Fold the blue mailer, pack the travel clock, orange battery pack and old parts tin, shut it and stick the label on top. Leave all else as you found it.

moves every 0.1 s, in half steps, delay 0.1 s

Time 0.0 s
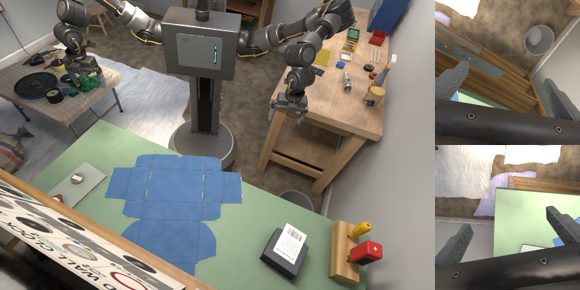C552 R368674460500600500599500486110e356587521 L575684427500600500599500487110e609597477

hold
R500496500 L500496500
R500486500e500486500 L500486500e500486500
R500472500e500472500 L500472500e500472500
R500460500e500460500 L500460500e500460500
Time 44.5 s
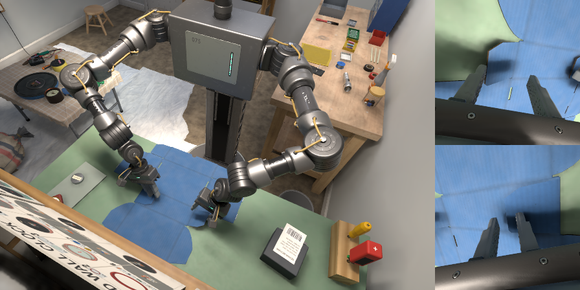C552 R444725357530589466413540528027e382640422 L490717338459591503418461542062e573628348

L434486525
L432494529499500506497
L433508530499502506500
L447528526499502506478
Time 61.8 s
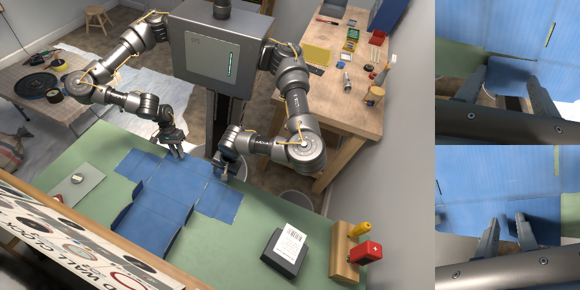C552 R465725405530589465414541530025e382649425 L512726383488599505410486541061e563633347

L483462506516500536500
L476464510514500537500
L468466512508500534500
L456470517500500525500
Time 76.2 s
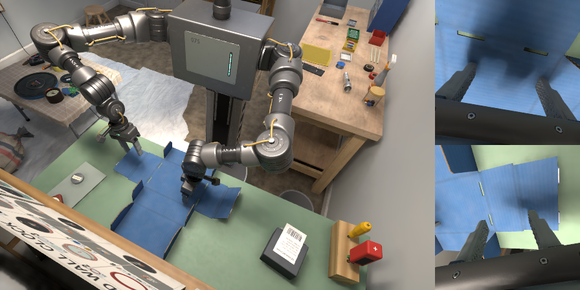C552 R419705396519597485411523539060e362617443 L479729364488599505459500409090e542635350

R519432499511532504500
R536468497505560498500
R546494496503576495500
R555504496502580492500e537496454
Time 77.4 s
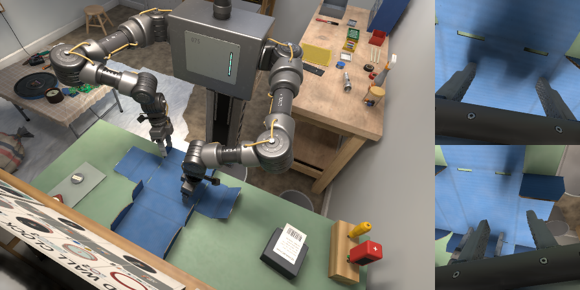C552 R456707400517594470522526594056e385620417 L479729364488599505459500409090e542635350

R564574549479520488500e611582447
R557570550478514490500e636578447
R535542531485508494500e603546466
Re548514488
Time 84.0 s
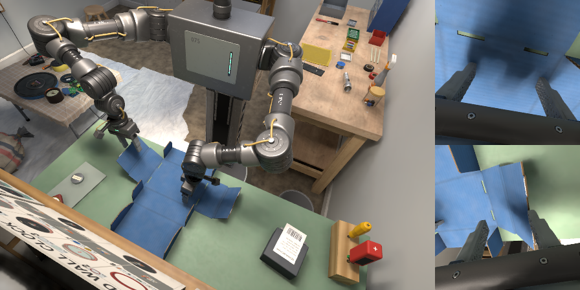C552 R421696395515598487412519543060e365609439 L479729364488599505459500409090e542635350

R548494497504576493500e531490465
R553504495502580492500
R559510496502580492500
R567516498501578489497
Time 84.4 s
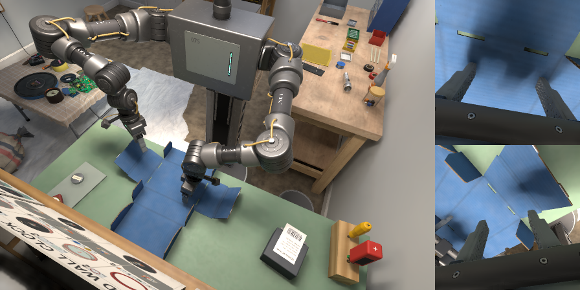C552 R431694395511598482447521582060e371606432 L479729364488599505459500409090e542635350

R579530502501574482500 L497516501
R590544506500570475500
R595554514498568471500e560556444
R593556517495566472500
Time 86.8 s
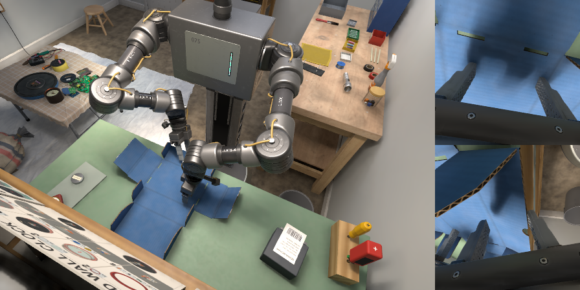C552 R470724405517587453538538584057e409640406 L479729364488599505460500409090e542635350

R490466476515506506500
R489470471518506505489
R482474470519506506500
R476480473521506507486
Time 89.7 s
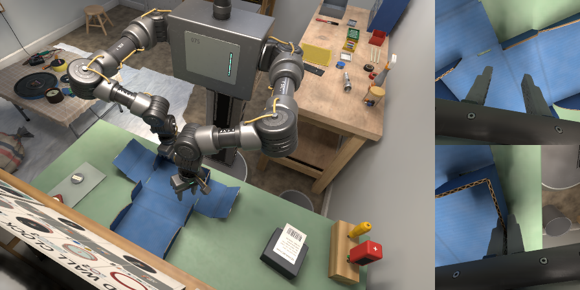C552 R461721397513599494541501591003e398626409 L477707348491599489412487455044e538614350

L498496451477568496500e504476502
L498496451476570494500
L496496450476568494500
L495498451478568495500
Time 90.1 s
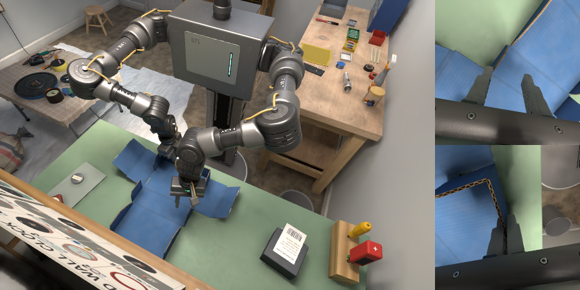C552 R461721397513599494541501591003e398626409 L476706338487597478401487505044e539610350

L494502449477562496500
L484516434483542498500
L474534424492520498500
L470556435
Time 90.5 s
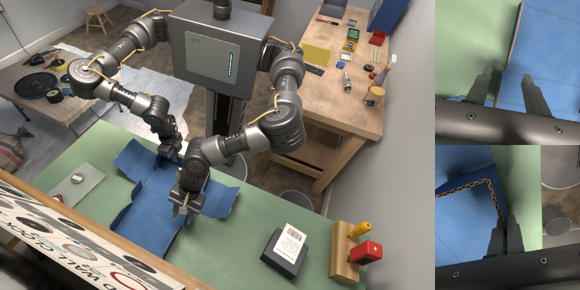C552 R461721397513599494541501591003e398626409 L474708326480594472409493542044e541610350

L476572457
L481580471499500502500
L483576477499500502460e477576508
L489550487499500502460
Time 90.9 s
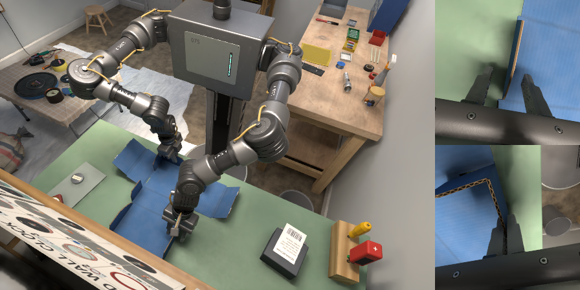C552 R461721397513599494541500591003e398626409 L469723316479594472410493544044e533622351

L495520497500498500460
L500502500500498500466
hold
hold
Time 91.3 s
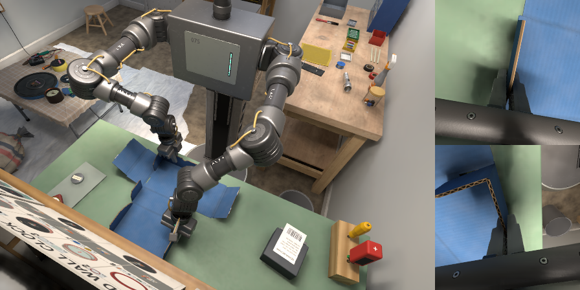C552 R461721397513599494541501591003e398626409 L468727315479594472410493543003e531629352

hold
L503502499500502500500
hold
hold
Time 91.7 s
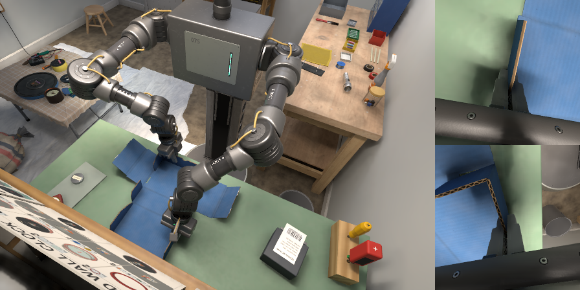C552 R461721397513599494541501591003e398626409 L468727315479594472410493542002e532629352

L499496502505502496500
L496490503513504493500
L497482505518504492500
L501478507522502489500
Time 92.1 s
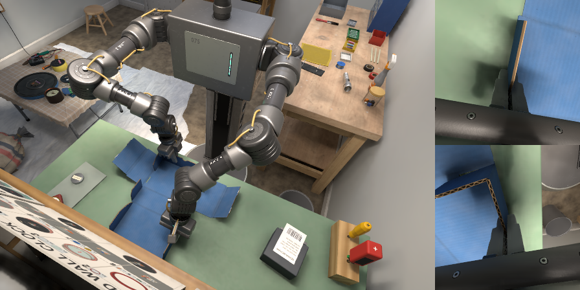C552 R461721397513599494541501591003e398626409 L467726315481595477410493542002e530628353

L502476513525502488500
L504474518527504488500
L507470524526504489500
L509470530523502492500
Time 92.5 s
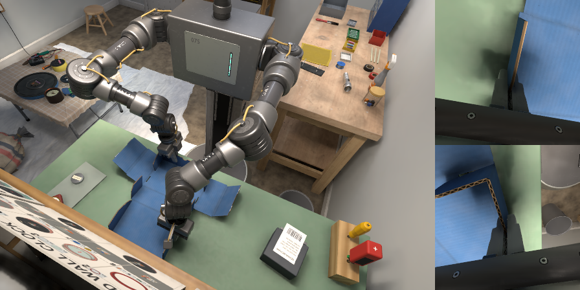C552 R461720398514599492541502591003e397626409 L468721316488599490409493541002e524626355

L510474535520502493500
L510478540517502494500
L509480542514504496500
L510484540
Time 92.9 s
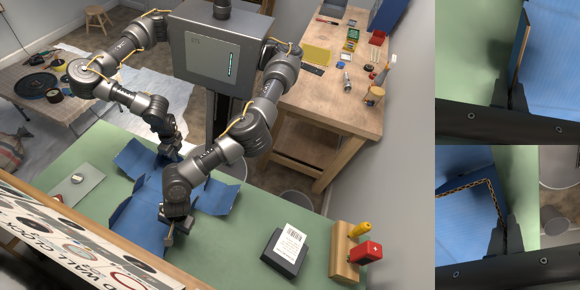C552 R461720398513599494540500592003e397626409 L470716321492600497409494540002e523623355

L509488537
L506494531509502500533
L496504507504502502500
L487512486499504502500
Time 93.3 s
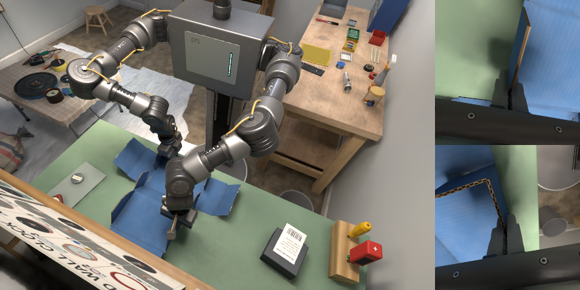C552 R461721398514599496540498592003e397626409 L472714324491600498409493540003e527619353

L490510481497502501500
L494496490
L502456496496500503500
L507418499494498503509
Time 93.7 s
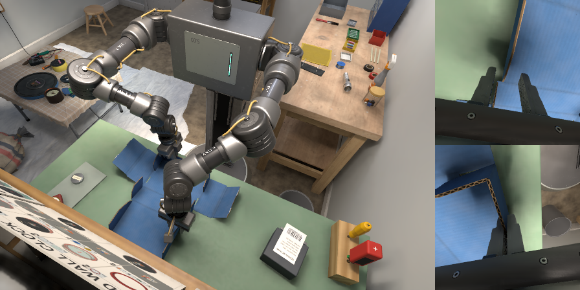C552 R461721397513599494541500591003e398626409 L470714322491600497409493542035e525621354

L514412508494484503500
L515438518498468504513
L514470524503448504500
L515494527505436503512e522500494
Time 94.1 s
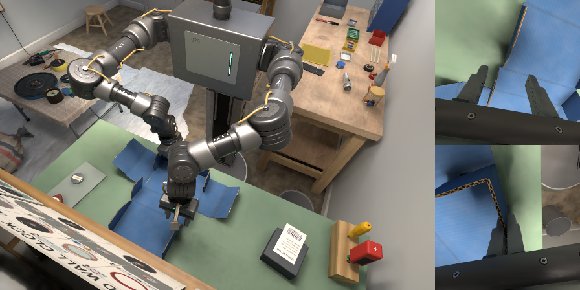C552 R461721397512599494541501591003e398626409 L473699324489599491404492527057e533611352

L515508531505430503500e515512494
L517510532505430503510e515514494
L518510533505428503500e515516494
L517510532505430503512e508502498
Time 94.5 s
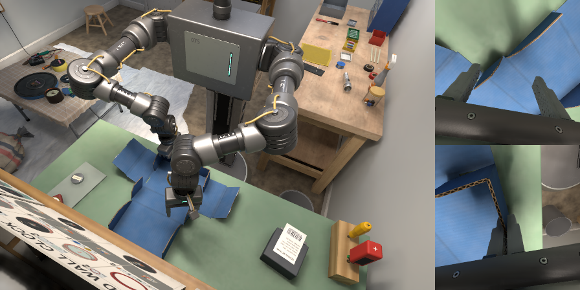C552 R461721397512599494541500591003e398626409 L476700331491599490403489477079e538612350

L514510533507430504500e505500498
L515510531507430504513e504490500
L518512530508430502500e504496500
L516514529506432501506e503504499
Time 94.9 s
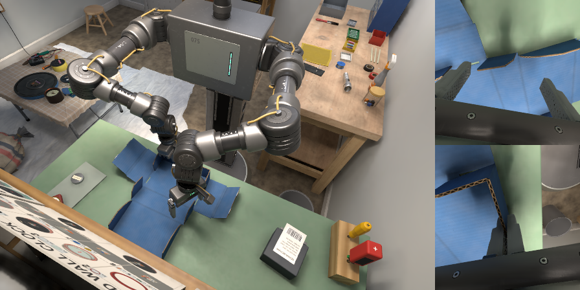C552 R461721397512599494541500591003e398626409 L479702337494599490427489433104e540612350

L513526526505442503500e504518497
L511544522504456502500
L508568514502474501500
L502576505
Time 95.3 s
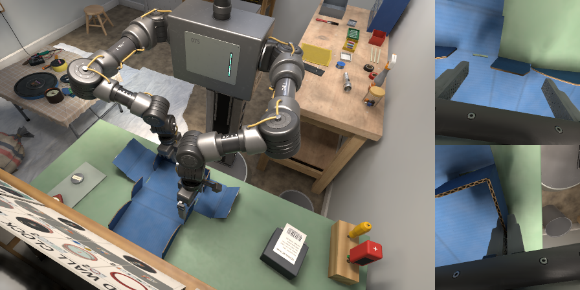C552 R461721397512599494541501591003e398626409 L482709342496600491457491410110e541615349

L502552505
L505512512500500500500
L508484518503500499500
L510474524505500498500
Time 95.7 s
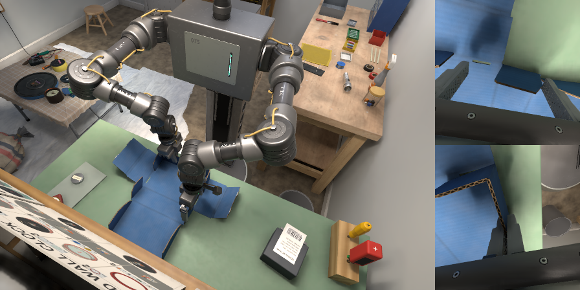C552 R461721397513599494541500591003e398626409 L483717344497600492459491409110e540623349

L513468530515500494500
L516466536521500491500e496462503
L517470539522500489500e488458505
L518478542519500490500e494472503
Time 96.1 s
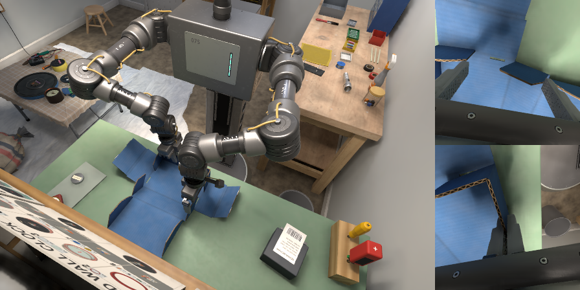C552 R461721397513599494541500591003e398626409 L486710350501600502459502409110e541618349

L519488545513500493500
L520496547
L520506547
L518512546
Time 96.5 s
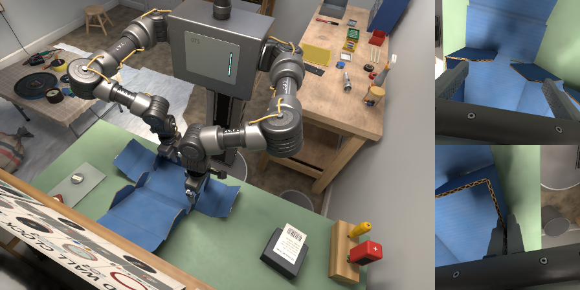C552 R461721398513599494540500592003e398626409 L489707359504600508459509409110e542614349

L516518541
L515522536
L515520531
L512520527503502499500
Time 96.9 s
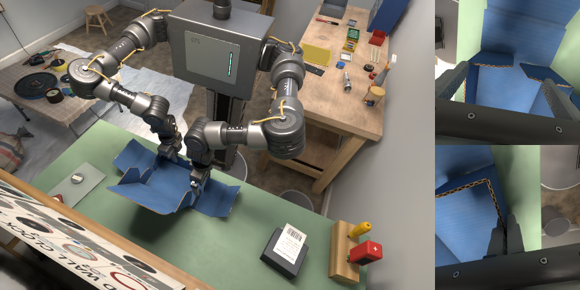C552 R461721398513599494540500592003e398626409 L492709367504600507460508409110e543615349

L508526518491500504500
L504534509478500511500
L502536501470500513500e487520502
L499534497470500513492e480520503
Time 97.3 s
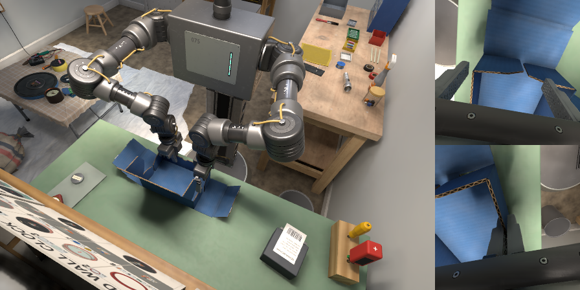C552 R461721398513599494540501591003e398626409 L494713371498600495459495409109e544618349

L496526491482500508500e489514503
L495518488e503516499
Le504512497
hold
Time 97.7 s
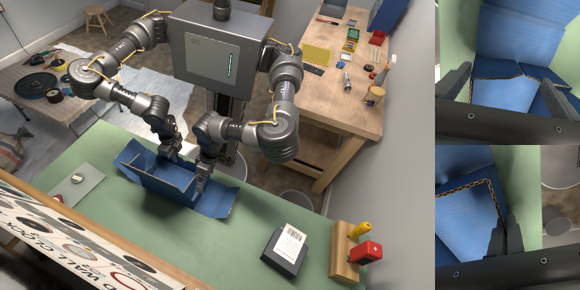C552 R461721397513599494541500591003e398626409 L493716369492598482460480411102e541620349

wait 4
R499500497500500500500
hold
hold
hold
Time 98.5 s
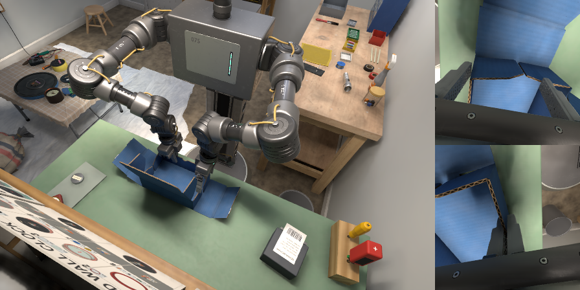C552 R461721397513599493541501591003e398626409 L493716369492598482460480411102e541620349

R499500497500500500522
hold
hold
hold
R500486500
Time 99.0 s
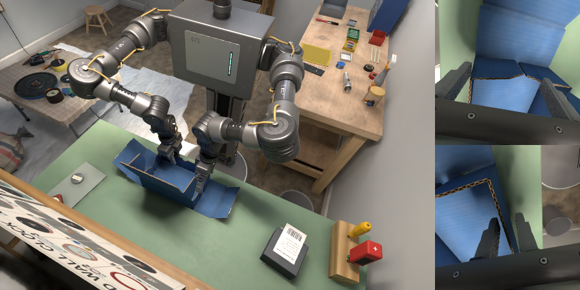C552 R461721397513599493541501591025e398626409 L493716369492598482460480411102e541620349

R501448503503500499500
R491416504499496502500
R468414505493482505500
R442430507488470509500
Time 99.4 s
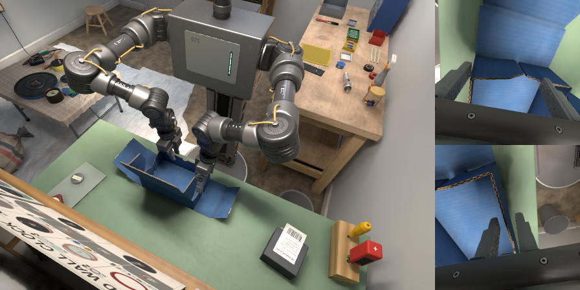C552 R461711398513599493540501592025e397618410 L493716369492598482460480411102e541620349

R418450507483458511500e441442545
R404464509481452514476
R401476505482448515500
R406486501487444516500
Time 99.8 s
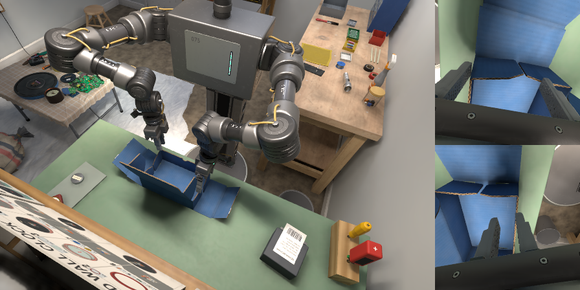C552 R445699400508598484513515598020e385606419 L493716369492598482460480411102e541620349

R411494496494438515500
R416500495498436515500
R418504491500436516500
R418506491502436517500
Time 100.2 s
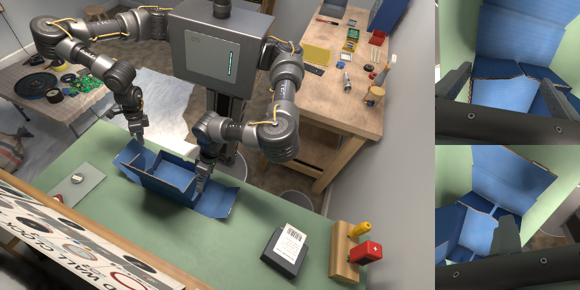C552 R427697400505598481470520593000e371606432 L493716369492598482460480411102e541620349

R421506491502434517500e469496544
R422506491502434517500
R424510492502434517500
R431524492501440514500
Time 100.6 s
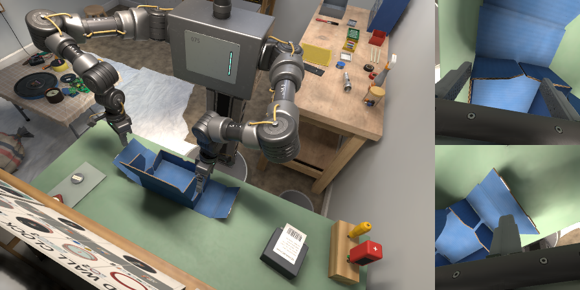C552 R410698399502599484429512569000e363606442 L493716369492598482460480411102e541620349

R445546492499454506500 L499512497505500498500
R460570494497470501500
R480590496495486493500e486562517
R498600495494494490500
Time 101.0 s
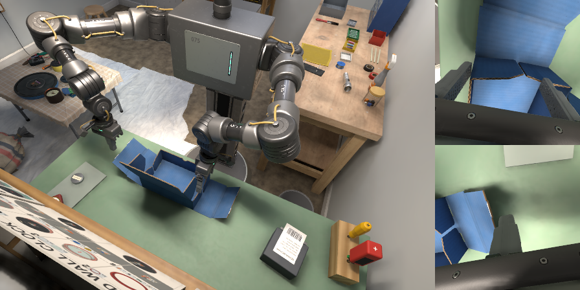C552 R398706398502599484409508542000e359612448 L493716369492598482460480411102e541620349

R514596492493498487500
R526566487490498485500
R536514484478498481500
R540476481472496480500
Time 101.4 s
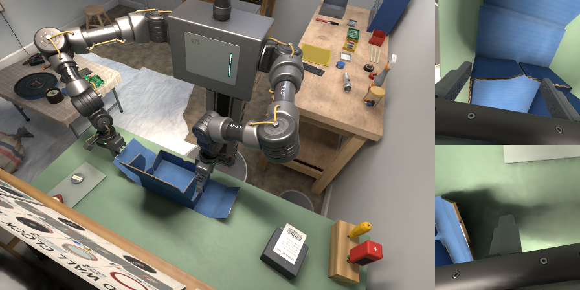C552 R400725397511597480409518538000e357626450 L493716369492598482460480411102e541620349

R536476484473494483500
R529490484477496487500
R527498485479496488500
R527494485481496489500
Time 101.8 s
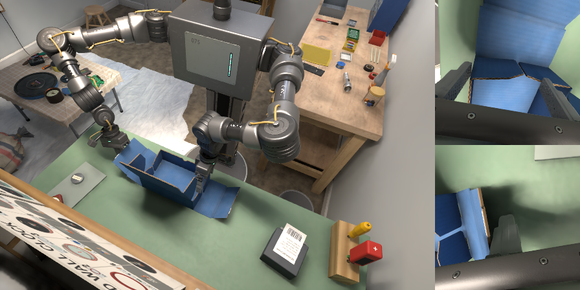C552 R407721394522590463411534530000e354630459 L493716369492598482460480411102e541620349

R526482487482496492500
R526468487481496497500e498496512
R528462486481498501500
R532460483480498503520
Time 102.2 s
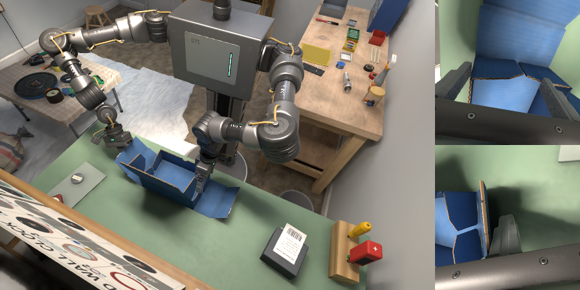C552 R413717391528583452412542522000e352632464 L493716369492598482460480411102e541620349

R533468482479498505500
R530474478482498504538
R531482476488498500500
R536488476495496497519
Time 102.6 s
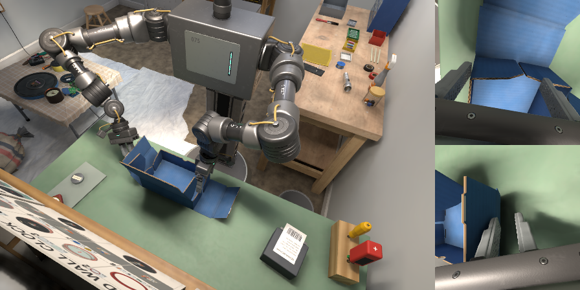C552 R419710388526577441410542515031e353632463 L493716369492598482460480411102e541620349

R541492475499498497500
R544496474500500500505
R547500473503502504500
R553506474503504506506e543492418
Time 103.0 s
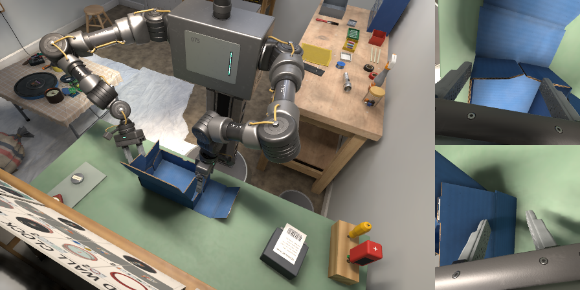C552 R427708383527575440410543513054e356633455 L494716369492598482460480410102e541620349

R562512470504506509500e556494403
R557520475507508513500e569488396
R539524487510512519500
R522528498513516526500
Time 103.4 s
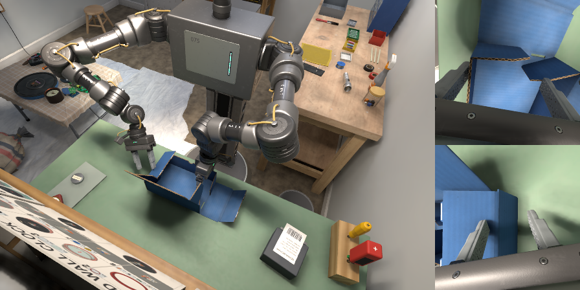C552 R436710379519578441409536518059e365631438 L494716369493598481460480411102e541620349

R510528503516518529500
R503530504516518529493
R497538505514516528500
R490544506515514527486
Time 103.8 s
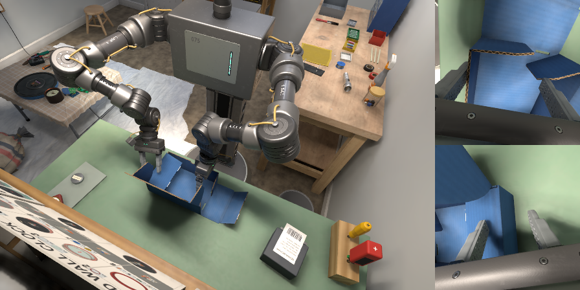C552 R440712378500584445407520531060e384623418 L494716369493598482460481410102e541621349

R482542508515512527500
R484532505511510522500
R488530505
R494530503505504507500
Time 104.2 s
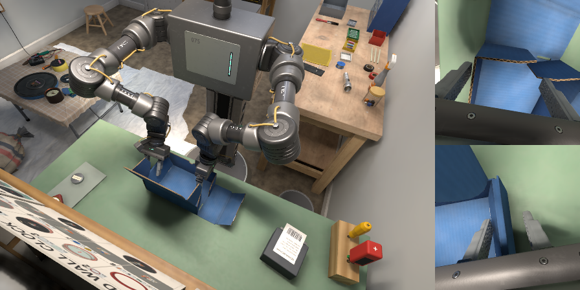C552 R439718379483586453408504540046e400624407 L493717369493598483460482410101e541621349

hold
hold
hold
hold
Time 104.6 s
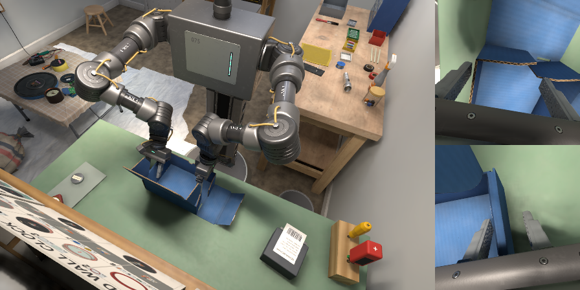C552 R439722380480587454409500541046e403626406 L494717369493598483460482410101e542621349

R498504499501502503489 L507504495502502501500
R499506497503506504479 L514502492502504501500
R502506496503506504500e529492489 L517502489500504500500
R503506495502506505483 L517502489501504498500
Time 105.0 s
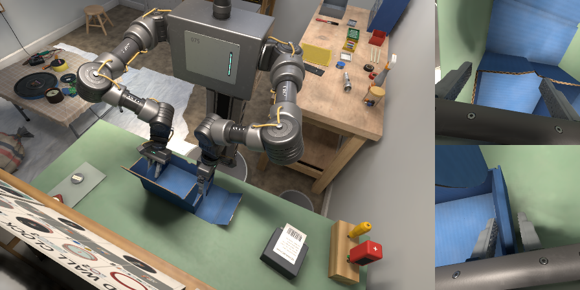C552 R439722379477587456410499544026e404627406 L495716368492598483458482411101e544621348

R502504496502508505500e538486485 L517502489503504499500
R503504495503508504497 L515502490502504501500
Re520492493 L510502494
hold
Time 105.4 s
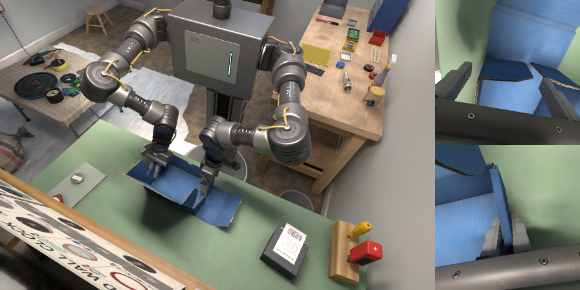C552 R439723379473587458412496547015e410624403 L499716366491598484456482412102e549621348

L501502498501500498500
R500502500501500503493
R500502500501500503493
R498502499501500503495 L501500498
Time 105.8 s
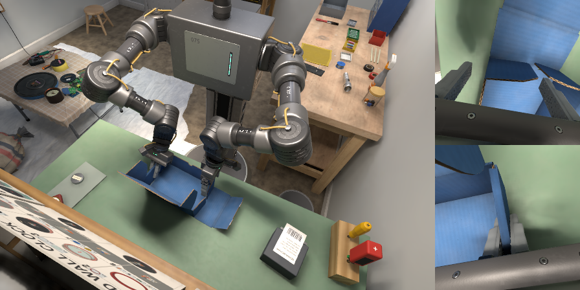C552 R439723379474587457412497547010e411624403 L499717366492598484455482412101e549621348

R498502499501500503495 L497490494
L493482487
L492486486
L493496487
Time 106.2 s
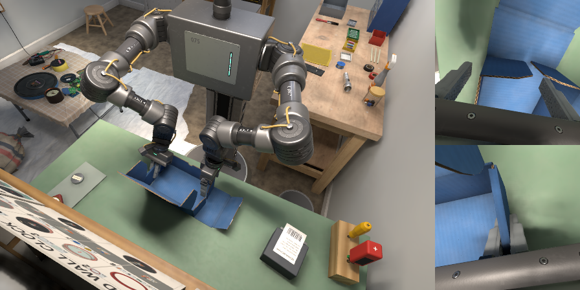C552 R439723378475587457412498548009e410624403 L498714365492598484456482412101e550619348

L498506492
R497502501503500506510 L499512497
L500514500
R497504501 L500512500
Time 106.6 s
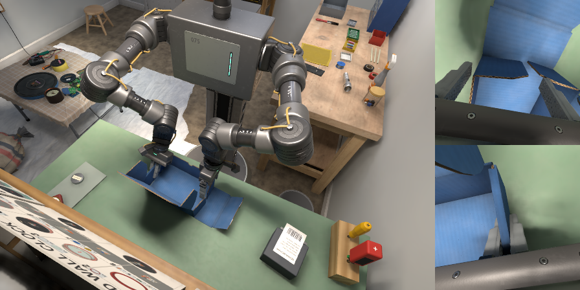C552 R439723379474587457412498548015e410624403 L498716363492598484456482412101e550620348

R498508499
R497512501
R495520502500500500491
R494528503
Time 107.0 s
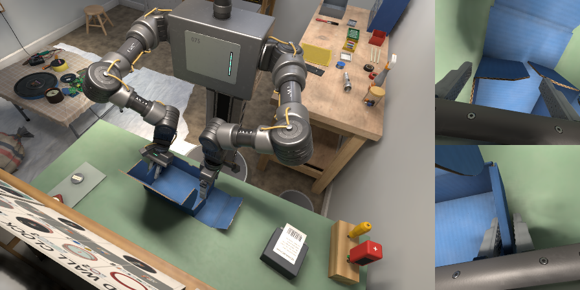C552 R439724379473587458412496547019e411624403 L498716363492598483456481412101e549621348

R492532502
R489538503498500504497
hold
hold
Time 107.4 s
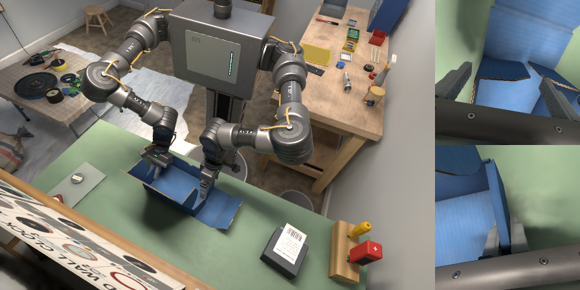C552 R440725379475588460412497548010e409625404 L498716364492598483456481412101e549621348

hold
hold
hold
hold
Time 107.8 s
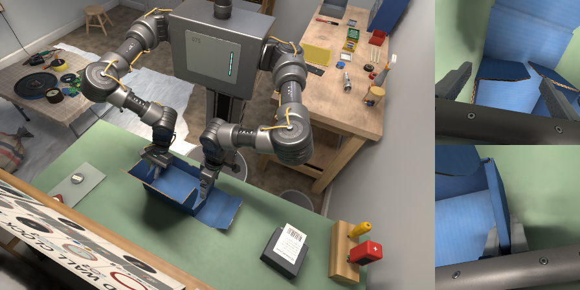C552 R440725379475589460413497548010e409626404 L498716364492598483456481412101e549621348

hold
R487534499
R487536499
R487538499
R487540499
